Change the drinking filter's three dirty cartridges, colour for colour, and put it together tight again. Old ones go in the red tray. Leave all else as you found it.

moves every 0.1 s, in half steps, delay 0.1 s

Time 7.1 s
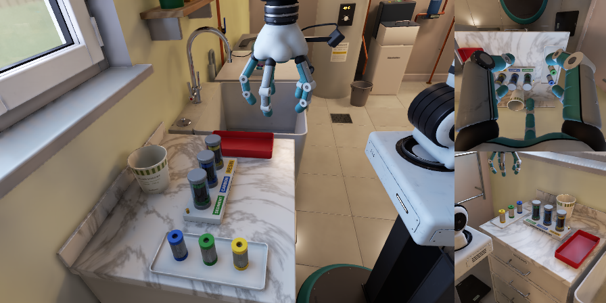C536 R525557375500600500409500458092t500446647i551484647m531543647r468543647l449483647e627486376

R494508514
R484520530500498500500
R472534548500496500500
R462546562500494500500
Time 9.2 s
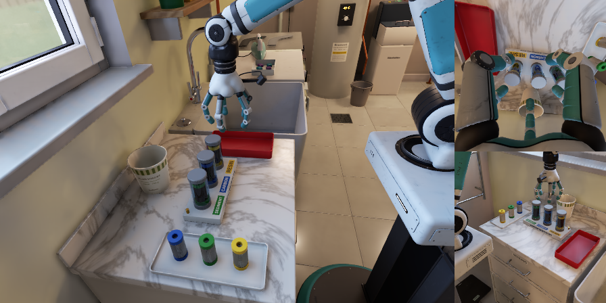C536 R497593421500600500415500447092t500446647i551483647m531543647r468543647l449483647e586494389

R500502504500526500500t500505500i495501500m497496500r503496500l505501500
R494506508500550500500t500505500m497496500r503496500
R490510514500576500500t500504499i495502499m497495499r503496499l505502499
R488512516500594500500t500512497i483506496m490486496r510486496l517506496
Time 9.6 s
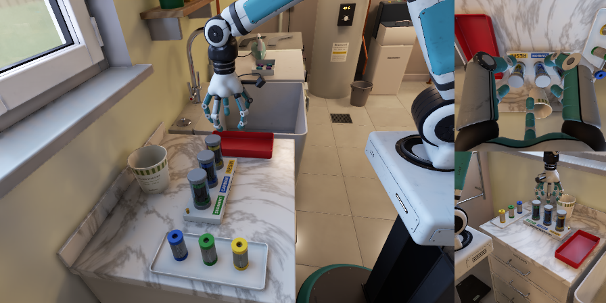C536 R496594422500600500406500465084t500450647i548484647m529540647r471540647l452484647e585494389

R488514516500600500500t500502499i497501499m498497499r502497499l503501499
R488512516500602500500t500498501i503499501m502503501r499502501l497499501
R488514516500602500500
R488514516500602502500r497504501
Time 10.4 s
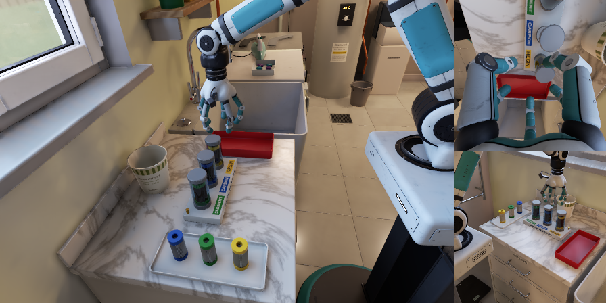C536 R489600429500600500462500592079t500452647i546485647m528539647r472538646l455485647e577499394

R488514516500602500500
R488514514500602500500
R488514514500602502500
R488512516500602502500
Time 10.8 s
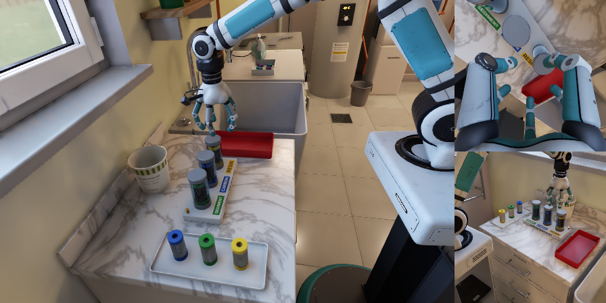C536 R486604432501600500538500592079t500452647i546485647m528539647r472539646l454485647e573503396

R488512516500602500500
R486514516500602500500
R486514514500602500500
R488512514502598500500
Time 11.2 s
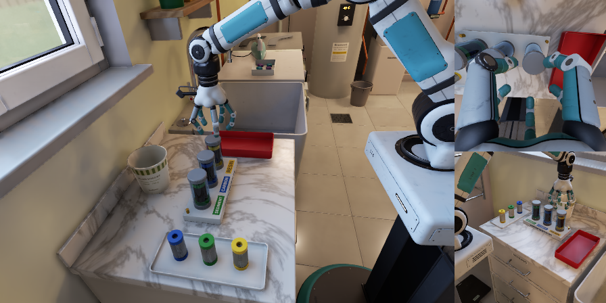C536 R483607436500600499592500538079t500452647i546485647m528539647r472539646l454485647e569506399

R492510512502578500500
R496506508500554500500
R500502504500528500500
hold
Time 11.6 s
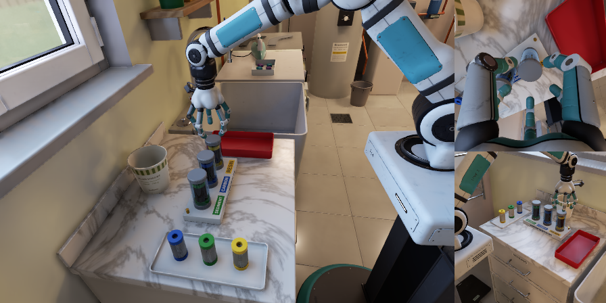C536 R480610439500600500598500480079t500452647i546485647m528539647r472539646l454485647e566509400

R502498500500502502500
hold
Rt500501500i499500500m499499500r501499500l501500500
R502508500t500505500i496501500m497496500r503497500l504501500
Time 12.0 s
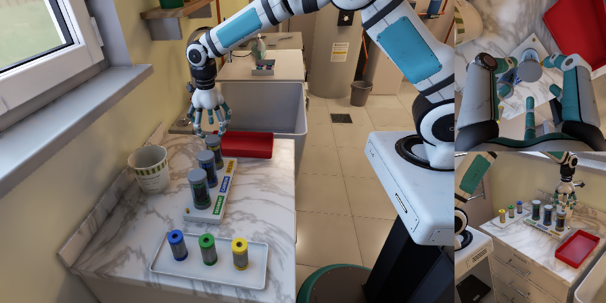C536 R480610439500600500597500475079t500452647i546485647m528539647r472539646l454485647e567508400

R502522498i495502500r503496500l505502500
R502538498t500505500i495502500m497495500r503496500l505502500
R502546500t500505500i495502500m497495500r503496500l505502500
R502540500t500505500i495501500m497495500r503496500l505501500
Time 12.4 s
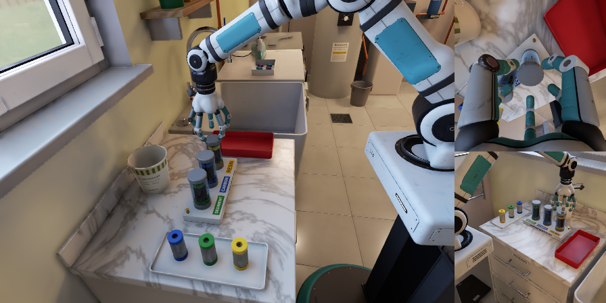C536 R480615439500600500597500475070t500457647i541487647m525535647r475535646l459487647e565510401

R504528500t500505500i495501500m497496500r503496500l505501500
R504512500t500505500i495501500m496496500r503496500l505501500
Rt500505500i495502500m497496500r503496500l505502500
R502498500t500505500i495502500m497496500r503496500l505502500
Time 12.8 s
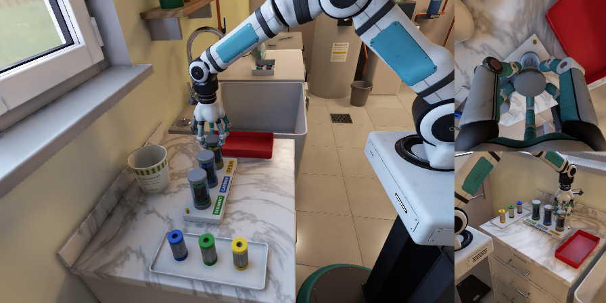C536 R480622439500600500597500476057t500464647i535488647m521529647r478530646l465488647e563512402

Rt500500499i495502500m499499500r503496500l500501500
Rt500499500i498501500r499500500
Rt500511496i486505494m490486493r509487494l516505494
Rt500525489i470510483m480472482r519473483l533510483
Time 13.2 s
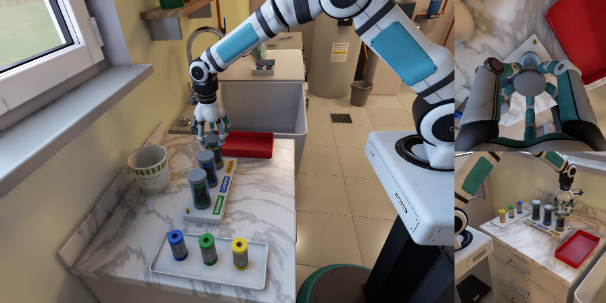C536 R480622439500600500597500476055t500465647i532489647m520528647r479529647l465489647e563512402

Rt500534481i458514470m473463469r527463470l544514470
Rl543514470
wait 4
R504494498
R504494496
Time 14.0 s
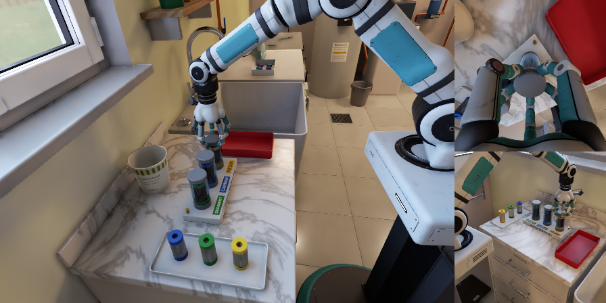C536 R480622439500600500597500475050t500468646i530491646m519527646r480528646l467490646e563512402

hold
hold
R502494496500490500500
R502494498500476500500
R504494496500454500500
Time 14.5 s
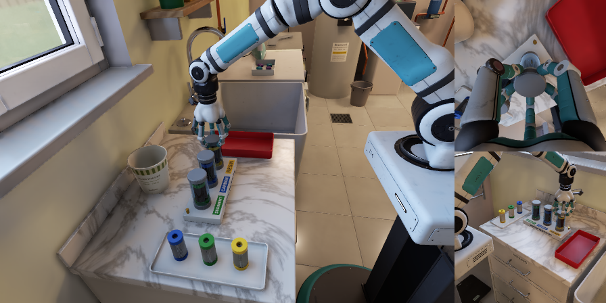C536 R480622439500600500598500478050t500468646i530491646m518527646r480527646l468490646e563512402

R504494496500432500500i460510472m477462470r529466471l542516470
R504494496500412500500i459506472m481460470r532468471l540521470
R504494494500398500500i458501473m485458471r536472471l538527470
R504492494502390500500
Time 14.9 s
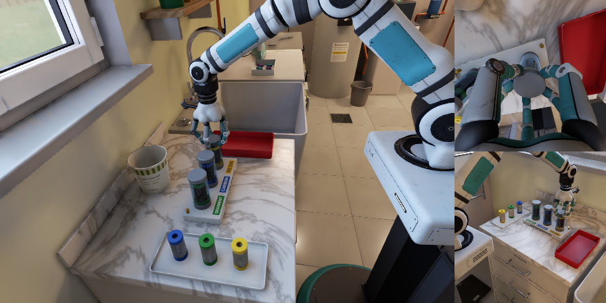C536 R480622439500600499597501523050t500468646i531498645m511530645r473522646l470483646e563512402

R506494496502390500500i457501472m484458470r535471471l538526470
R504494498500392500500i456504471m479460470r530469472l538522471
R502494500500394500500r527467472l537519472
R500494502500396500500i455508470m473462469r524466472l537517473
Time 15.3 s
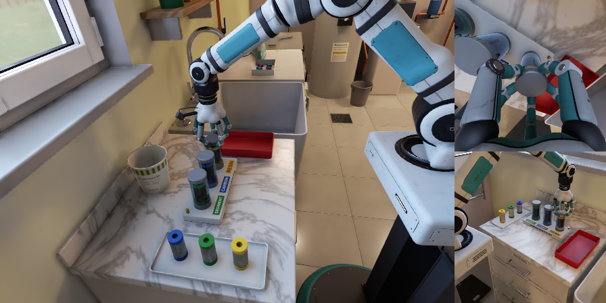C536 R480622438500600500550500587050t500468646i533490646m522527646r484528646l471491645e564511401

R500494500500396498500
R500494500500396498500
R500494500500396500500
R500494498500394500500
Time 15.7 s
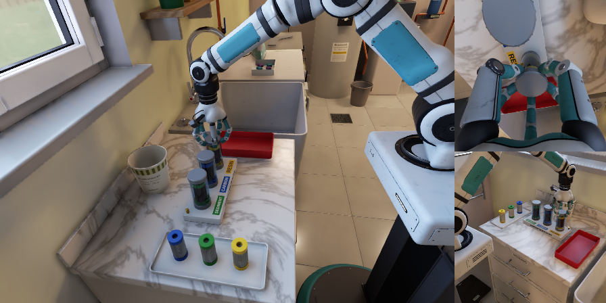C536 R481622438500600500473500596050t500468646i533491646m522527646r483528646l471491645e564511401

R500494498500394498500
R500494498500396498500
R500494496502396500500
R502494496502396500500
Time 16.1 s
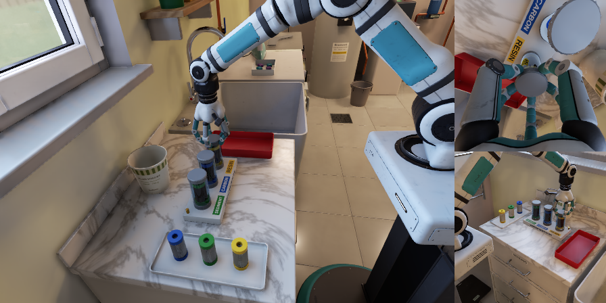C536 R480622439500600499412500548050t500468646i533491646m522527646r483527646l470491646e563512402

R502494496500396500500
R502494494500396500500
R504494494502396500500
R504494494502396500500
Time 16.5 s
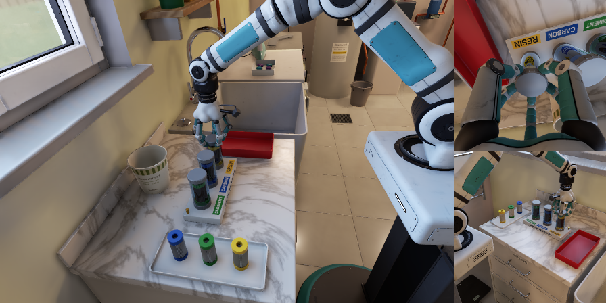C536 R480622439500600499404500471050t500468646i533491646m522527646r483527646l470491646e563512402

R504494494502396500500
R506494494500396500500
R506494494500396500500
R506494496500396502500
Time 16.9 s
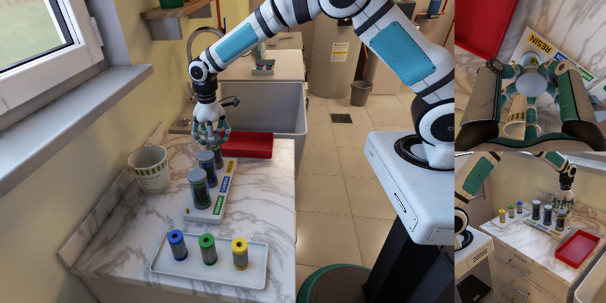C536 R480621439500600500453500412050t500468646i533491646m521527646r483527646l470490646e563512402

R506494496500394502500
R508494496500394500500
R508494496500396500500t501532481m473462468r525467473l537517473
R508494498500396502500
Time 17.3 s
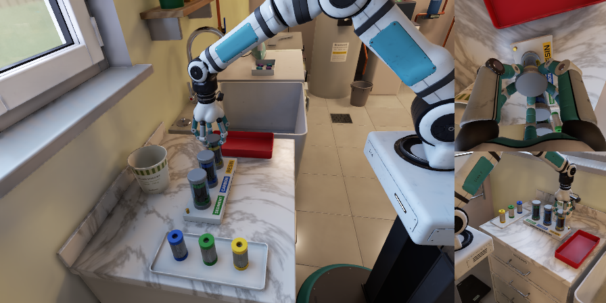C536 R480621438500600500531500405050t500468646i533491646m521527646r483527646l470490646e563512401

R508494498500404502500
R508494500498440500500
R506494500
hold
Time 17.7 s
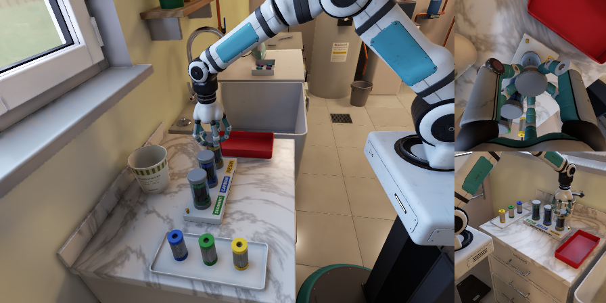C536 R480621438500600500583500444050t500467646i533491646m521527646r483527646l470490646e563512401

Rt501533481l536518474
R502498500500500500500t501533481r524467474
Rt501533481i454507470
Rt501532481m473462469
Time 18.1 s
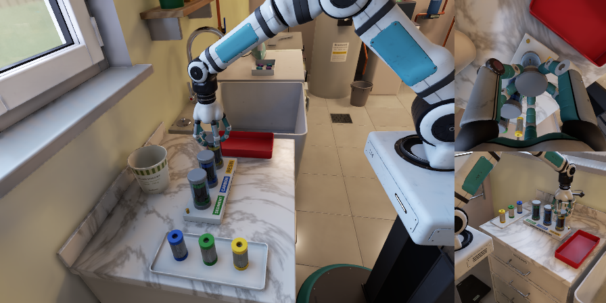C536 R480621438500600501583500445050t500468646i533491646m521527646r483527646l470490646e563512401

Rt501533481
R502498500500500500500t501533481
Rt501533480
Rt502532480
Rt502532480m472463469
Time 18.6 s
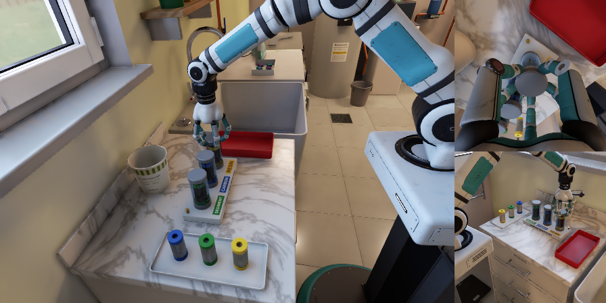C536 R480621438501600501583500445050t500468646i533491646m521527646r483527646l471490646e563512401

Rt501531482i455509470m473464471r523469476l535515476
R504496500498502502500t501516493i476504490m486480490r512483491l518509491
R506496500498504502500t500500501i499500500m500499500r500499500l501500500
R508494502498504502500t500499500i500499500m501500500r500501500l499500500
R506496502498504500500
Rt500500499i500500499m500500499r500500499
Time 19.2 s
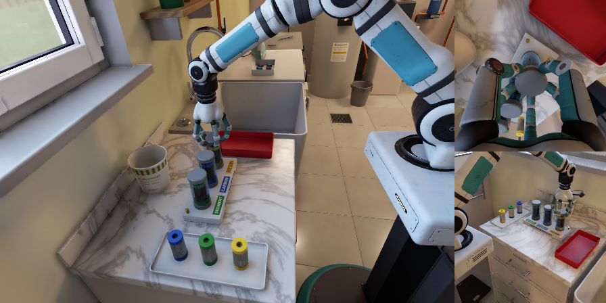C536 R480621438500600500582500443054t500465647i535490647m522528647r481528646l469489647e563511401

R504496500500502500500t500500499m500501499r500501499l500501499
R506496500500512500500t500496500i504499500m503505500r497504500l496499500
R504498500500530500500t500495499i505498500m502505500r495505500l494499499
R504498500500556500500t500495500i504498500r496503501l493499500
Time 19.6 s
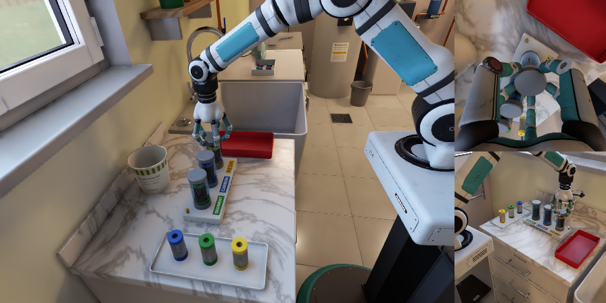C536 R480621438500600500579500439057t500463646i536489646m523529646r481530646l466489646e563511401

R502498500500582500500t500498500i501499500l496499500
R502498500500596500500t500500501l499500501
R502498500500600500500m499500500r499500500
R502498500500602500500
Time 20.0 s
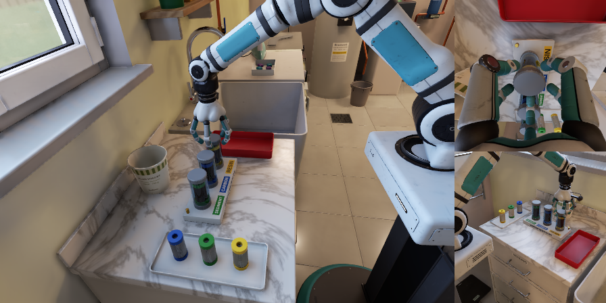C536 R480621438500600500534500406066t500459646i539488646m525533646r477533647l461487646e564512402

R502498500500602500500
R502498500500602500500
R502498500500602500500
R502498500500602500500
